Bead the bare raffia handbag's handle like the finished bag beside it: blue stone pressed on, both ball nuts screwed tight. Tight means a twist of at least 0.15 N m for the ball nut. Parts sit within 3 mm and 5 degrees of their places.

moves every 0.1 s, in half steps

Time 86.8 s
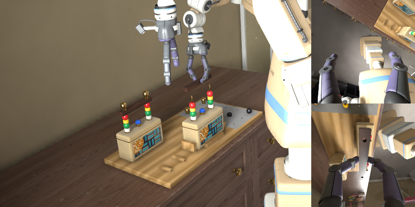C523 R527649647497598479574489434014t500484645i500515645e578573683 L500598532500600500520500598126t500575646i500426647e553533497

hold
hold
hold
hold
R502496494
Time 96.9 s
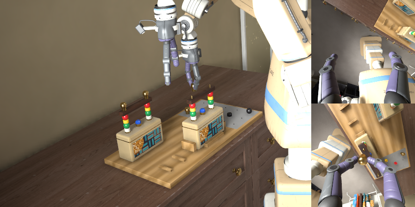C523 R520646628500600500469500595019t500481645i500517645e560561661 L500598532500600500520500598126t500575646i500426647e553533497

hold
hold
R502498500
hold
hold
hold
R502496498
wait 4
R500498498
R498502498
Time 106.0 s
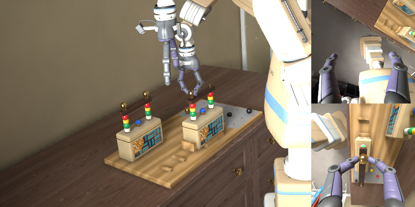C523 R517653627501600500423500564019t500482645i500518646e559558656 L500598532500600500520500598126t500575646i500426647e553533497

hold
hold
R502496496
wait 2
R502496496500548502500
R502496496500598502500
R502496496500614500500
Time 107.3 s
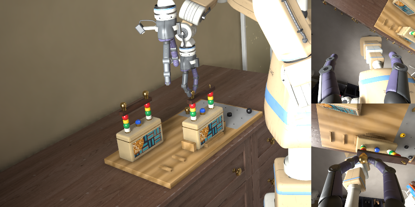C523 R517653627500600500563500577019t500483646i500518646e557565660 L500598532500600500520500598126t500575646i500426647e553533497

R502496498500618500500
R502496498502616500500
R502496498502616500500e496500494
R502496498500618500500
R502496498500616500500e498498496
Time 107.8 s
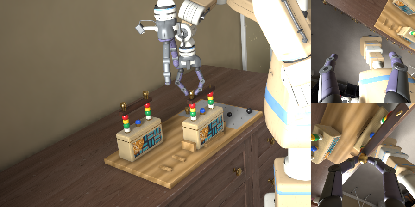C523 R517653627500600500598500479019t500482646i500518646e557566660 L500598532500600500520500598126t500575646i500426647e553533497

R502496498500618500500e498496494
R502496498500616500500
R502496498500616500500e498500498
R502496498500616500500
R504496498500614500500e498502498
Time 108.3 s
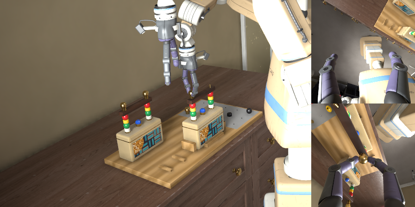C523 R517653627500600500526500403019t500482646i500518646e556566660 L500598532500600500520500598126t500575646i500426647e553533497

R502496498500618500500e500496496
R502496498500616500500
R502496498500618500500e498502498
R502496498500618500500e500496496
R504496498500616500500
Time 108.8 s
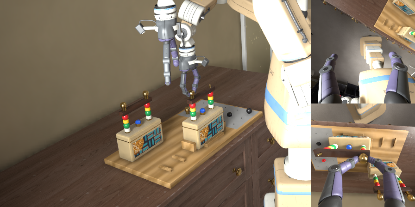C523 R517653627500600500427500432019t500482646i500518646e557565660 L500597532500600500520500598126t500575646i500426647e553533497

R504496498500620500500e498502500
R502496498500618500500e500498498
R502496498500608500500t500512495i500482493
R502496498500570500500t500504499i500494498
R502496496500522500500t500499500i500501500
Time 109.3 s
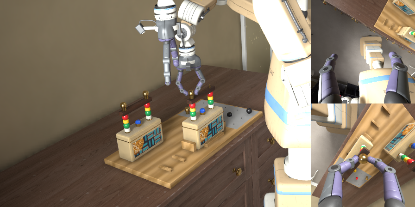C523 R517653627500600500401500512020t500481646i500518647e556567661 L500598532500600500520500598126t500575646i500426647e553533497

R504496496500458502500t500497500i500503500e502490494
R504496496500408502500t500495500i500505500
R502498496500388500500t500494500i500505500
R502498498500380500500t500496500
R502498498500380500500i500502500e502484486
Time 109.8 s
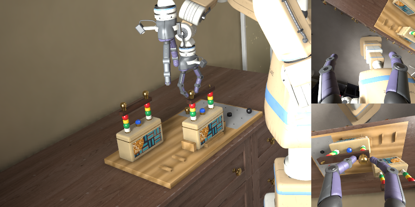C523 R517653627500600499429500430033t500475646i500524647e557564660 L500598532500600500520500598126t500575646i500426647e553533497

R502498498502384500500
R504496498502384500500
R502496498500380500500e502484488
R502498498500380500500e500494494
R502498500500382500500
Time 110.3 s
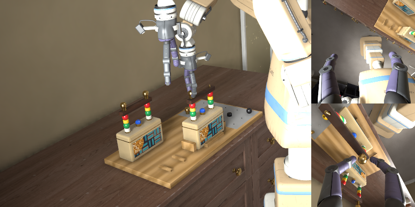C523 R517653627500600500519500402033t500475646i500525647e558560657 L500598532500600500520500598126t500575646i500426647e553533497

R502498500500382500500e498502498
R502496498500382500500e496504500
R504496498500382500500
R502498498500382500500e498502498
R502498498500382500500
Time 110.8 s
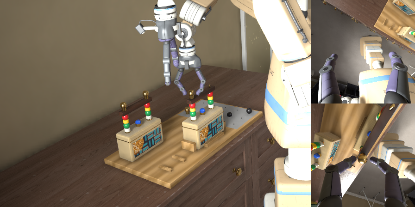C523 R517653627500600500599500484033t500475646i500525647e558560657 L500598532500600500520500598126t500575646i500426647e553533497

R502498498500384500500e496504500
R502496498500380500500
R502496498500380500500e498502498
R502496498500382502500e498506502
R504498498500384500500
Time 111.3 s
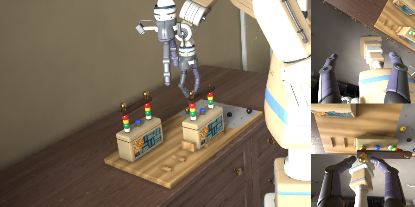C523 R517653627500600500558500581033t500475646i500525647e558560657 L500598532500600500520500598126t500575646i500426647e553533497

R504498500500380500500e496500498
R502498500500380500500
R502498498500382500500e498502498
R502496498500382500500e496506500
R502496498500382500500
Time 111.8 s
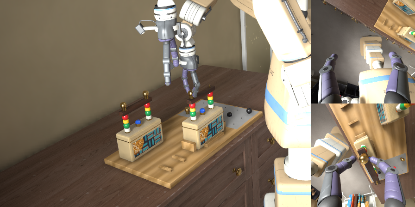C523 R517653627500600500462500592033t500475646i500525647e558560657 L500598532500600500520500598126t500575646i500426647e553533497

R502498498500390500500t500506500i500493500
R502498498500426500500t500512500i500487500
R502496498500470500500t500505500i500496500
Rt500503498i500493497
Rt500508495i500484492
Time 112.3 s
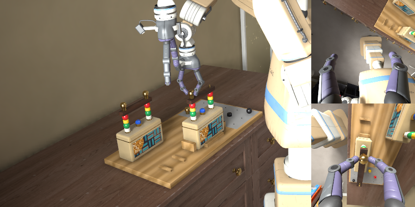C523 R517653627500600500419500559022t500481646i500520647e559559656 L500598532500600500520500598126t500575646i500426647e553533497

Rt500514493i500476488
Ri500478490
R502496498500508500500t500515495i500478491
R502496498500548500500
R504496498500592500500
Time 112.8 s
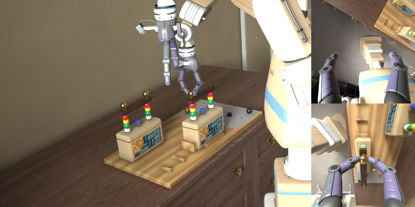C523 R517653627500600500436500577019t500483645i500518646e558559656 L500598532500600500520500598126t500575646i500426647e553533496

R504496498500616500500i500477490
R502496498500620500500
R502498498500620502500e494514504
R504496498502620502500
R504496498500618500500
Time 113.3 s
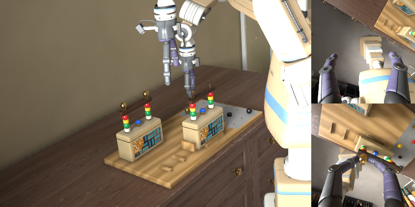C523 R517653627500600500530500595019t500483645i500518646e558563659 L500598532500600500520500598126t500575646i500426647e554533497

R502498498500618500500
R502498500500616500500
R504496498500616500500e496500496
R504496498500618498500
R504496498500620498500e496504496
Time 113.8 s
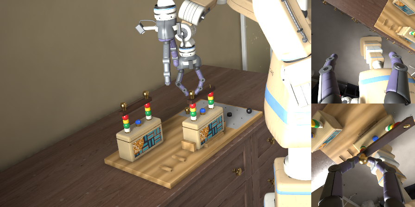C523 R517653627500600500599500516019t500483646i500518646e557566661 L500598532500600500520500598126t500575646i500426647e553533496

R502498498500618500500e498496492
R502498498502620500500
R504496498500618500500e496502496
R504496498500620500500e498498496
R502498498500620500500
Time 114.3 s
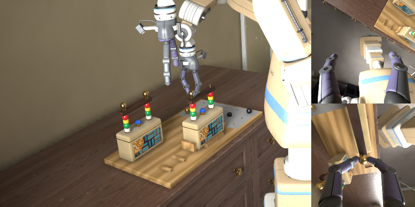C523 R517653627500600500557500418019t500483646i500518646e557566660 L500598532500600500520500598126t500575646i500426647e553533497

R502498496500616500500e496502496
R502496496500616500500e498496494
R502496496500616500500
R502498498500618500500e498502498
R502496498500620500500e500498498
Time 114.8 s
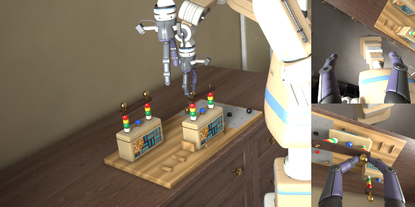C523 R517653627500600500452500412019t500482646i500518646e556566660 L500598532500600500520500598126t500575646i500426647e553533497

R502496496500618500500e498504500
R502496496500620502500e500500500
R502496498500616502500
R502496498500608500500t500511495i500483493e496508502
R502496498500570500500t500504498i500494498
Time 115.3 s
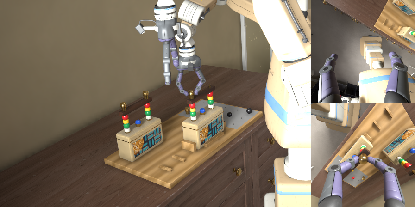C523 R517653627500600500400500508019t500482645i500518646e556567661 L500598532500600500520500598126t500575646i500426647e553533497

R502496498500520500500t500499500i500501500
R504496498500460500500t500497500i500503500
R504496498500408500500t500495500i500505500
R502498498500384500500e502484490
R502498498500382500500i500502500
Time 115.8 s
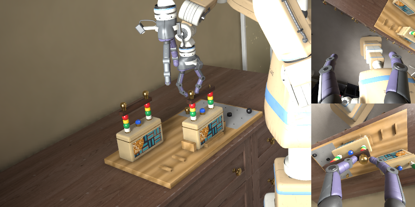C523 R517653627500600500415500448030t500477646i500523646e557565660 L500597532500600500520500598126t500575646i500426647e553533497

R502498498500384500500t500498500i500501500
R502498498500382500500e504486490
R502496498500384500500
R502496498500380500500i500501500
R502496498500382500500
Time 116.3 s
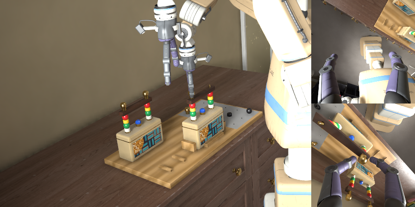C523 R517653627500600500509500400032t500475646i500524646e558561658 L500598532500600500520500598126t500575646i500426647e553533497

R502498498500382500500
R502498498500384500500
R504498498500382500500e496506502
R504496498500382500500
R502498500500382500500e498504500
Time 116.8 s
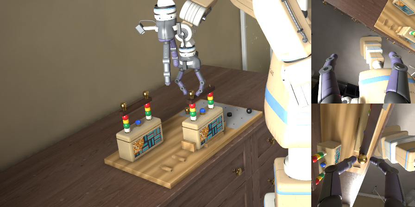C523 R517653627500600500593500464033t500475646i500525646e558560657 L500598532500600500520500598126t500575646i500426647e553533497

R502498500500382500500
R502498498500382500500
R502496498500380500500e496504500
R502496498500382500500
R502498498500382500500e496506502
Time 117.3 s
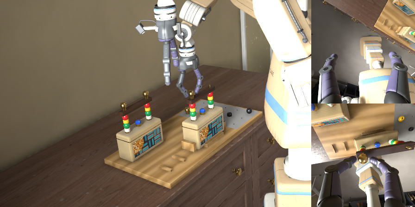C523 R517653627500600500574500567033t500475646i500525646e558560657 L500598532500600500520500598126t500575646i500426647e553533497

R502498498500380500500
R504498498500382500500
R504496498500384502500e498504502
R502496498500384500500
R502498500500380500500
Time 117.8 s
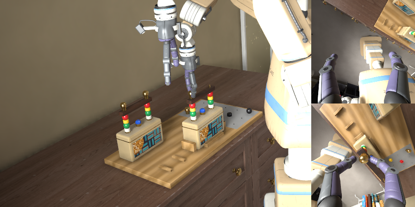C523 R517653627500600500472500596033t500475646i500525646e558560657 L500598532500600500520500598126t500575646i500426647e553533497

R502498500500382500500
R502496498500390500500t500505500i500494500
R502496498500430500500t500511500i500488500
R502498498500470500500t500511500i500488500
R502498498500492500500t500500499i500497499
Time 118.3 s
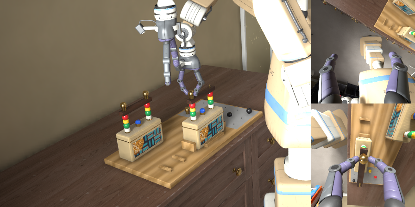C523 R517653627500600500419500559021t500482647i500520648e559558655 L500598532500600500520500598126t500575646i500426647e553533497

Rt500504497i500488494
R502498498t500510494i500480490
Rt500514494i500479490
R502496498500508500500t500515494i500478491
R502496498500550500500
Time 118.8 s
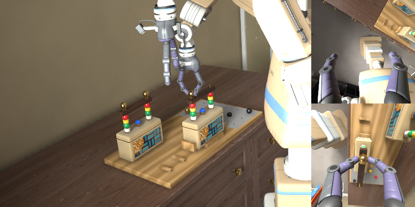C523 R517653627500600500420500560019t500482645i500518646e559558655 L500598532500600500520500598126t500575646i500426647e553533497

R504496498500594500500
R502496498500614500500e496512508
R502496498500620500500
R504496496500618500500
R504496496500618500500
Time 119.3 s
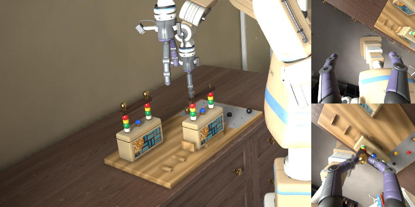C523 R517653627500600500519500598019t500482645i500518646e558561658 L500598532500600500520500598126t500575646i500426647e554533497

R502496498502618500500
R502496498502616500500
R502496498500618500500e494510504
R502496498500618502500
R502496498500620500500
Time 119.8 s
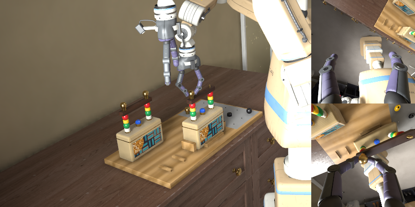C523 R517653627500600500596500526019t500482645i500518646e557565660 L500598532500600500520500598126t500575646i500426647e553533496

R504496496500618500500e496502496
R502496498502616500500
R502496498500618500500e496506498
R502496498500618500500e500498496
R504496498500620500500
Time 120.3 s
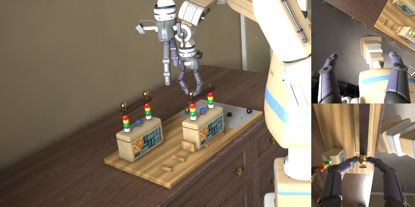C523 R517653627500600500567500426019t500482645i500518646e557566660 L500598532500600500520500598126t500575646i500426647e553533497

R504496496500616500500e496500496
R502496498500618500500e498496494
R502496498500618500500
R502496498500620500500e498502498
R502496498500618500500e498496494
